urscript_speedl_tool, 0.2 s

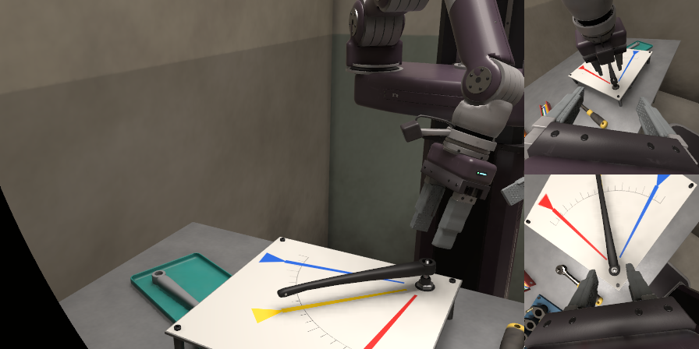R 245 334 682, -32 95 -8, -25 0 97, 51. L 395 291 710, -88 44 -16, 1 37 93, 94. Camera 497, -1 33 94, 100 2 0

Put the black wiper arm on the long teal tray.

speedl(in_tool([-0.025, 0.015, 0.133, 0.00, 0.00, 0.00]), a=5) # right
rq_move(117) # right
speedl(in_tool([0.000, 0.000, 0.000, 0.00, 0.00, 0.00]), a=5) # left
rq_move(0) # left
